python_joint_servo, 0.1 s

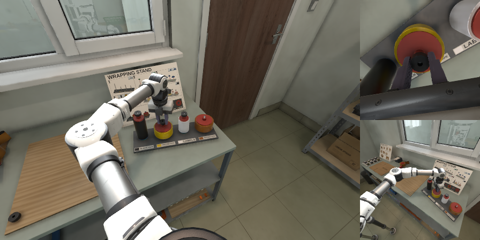R joints -58 92 94 74 87 87 162, 816 221 107, 0 -1 -100, 4 -100 1, 29. Torso joints 581. Base. Camera 251 16 659, 72 15 -67, 20 -98 0
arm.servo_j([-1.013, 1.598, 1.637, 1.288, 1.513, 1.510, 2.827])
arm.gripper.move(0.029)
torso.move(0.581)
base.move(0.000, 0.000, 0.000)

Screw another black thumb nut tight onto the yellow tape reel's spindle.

arm.servo_j([-1.018, 1.596, 1.637, 1.291, 1.519, 1.502, 2.855])
arm.gripper.move(0.023)
